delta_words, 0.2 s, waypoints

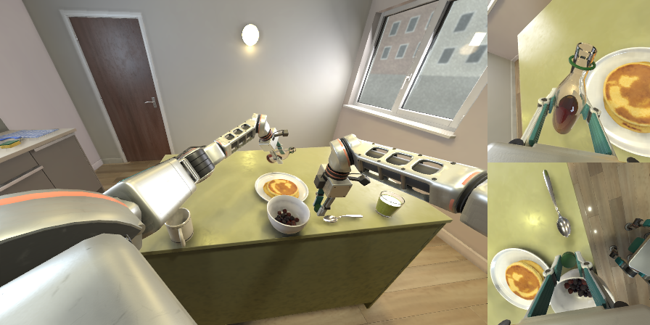R 289 457 454, 1 98 17, 1 17 -98, 31. L 202 409 784, 53 78 34, -33 55 -76, 51. Camera 545, 0 50 87, 100 0 0

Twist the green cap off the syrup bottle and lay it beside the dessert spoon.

R right 3 down 37 away 5 cw 1 close 31 L right 1 down 12 away 35 tipaway 3 ccw 4 tipleft 1 close 9
